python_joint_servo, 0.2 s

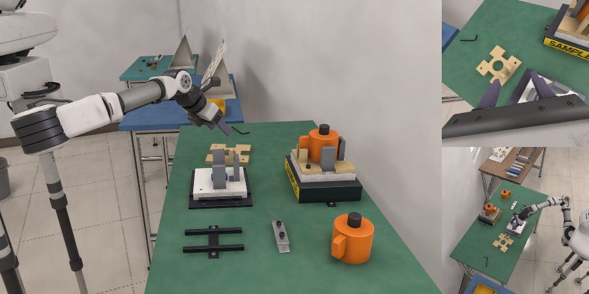R joints 63 104 -79 121 -82 53 15, 736 107 155, 43 48 -77, 74 -67 0, 64. Torso joints 579. Base. Camera 864 -930 559, -11 91 -41, 99 10 -4
arm.servo_j([1.096, 1.824, -1.382, 2.110, -1.425, 0.919, 0.266])
arm.gripper.move(0.064)
torso.move(0.579)
base.move(0.000, 0.000, 0.000)

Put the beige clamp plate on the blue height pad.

arm.servo_j([0.980, 1.732, -1.408, 1.987, -1.306, 1.021, -0.086])
